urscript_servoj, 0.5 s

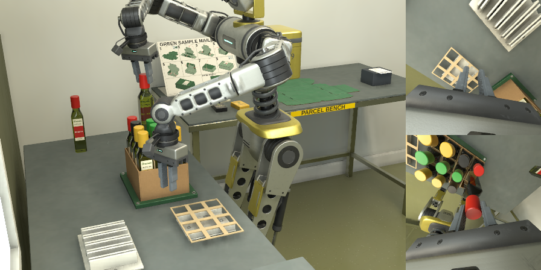R joints 116 8 -104 83 122 -94 26, 405 -9 1117, -15 -14 -98, 70 -72 0, 33. L joints 103 66 -123 93 -86 68 57, 437 391 922, 0 0 -100, 52 -85 0, 22. Torso joints 463. Base. Camera 714 1587 1522, -28 -89 -35, -95 31 -3
servoj([2.0238, 0.1379, -1.8189, 1.4413, 2.1307, -1.6489, 0.4481]) # right
rq_move(179) # right
servoj([1.7958, 1.1491, -2.1544, 1.6312, -1.4988, 1.1887, 0.9910]) # left
rq_move(204) # left
set_torso([0.463])
set_base([0.000, 0.000, 0.0000])

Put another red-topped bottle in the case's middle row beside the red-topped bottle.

servoj([1.9459, 0.1299, -1.8811, 1.4826, 2.0709, -1.5477, 0.4720]) # right
rq_move(255) # right
servoj([1.7946, 1.1489, -2.1548, 1.6311, -1.4993, 1.1873, 0.9912]) # left
set_base([0.000, 0.000, -0.0004])
